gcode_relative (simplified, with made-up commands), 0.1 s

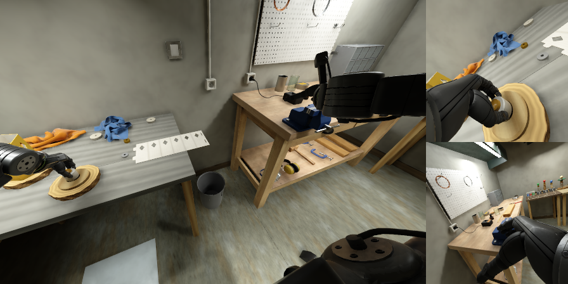R 424 -441 1135, 87 -3 -49, 1 -100 8, 81, tips 13 -10 103, 18 89 104, 3 90 105, -11 90 102, -24 88 86. L 663 331 868, 6 -4 -100, -99 -13 -5, 30, tips 13 -18 104, 18 -59 105, 3 -63 105, -11 -58 102, -23 -58 91. Base. Head -22 38. Camera 132 -33 1292, 72 -30 -62, -38 -92 0

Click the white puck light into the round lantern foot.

T2 G91 G1 X0.3 Y0.8 Z-3.1 A0.0 B0.0 C0.0 S15.2
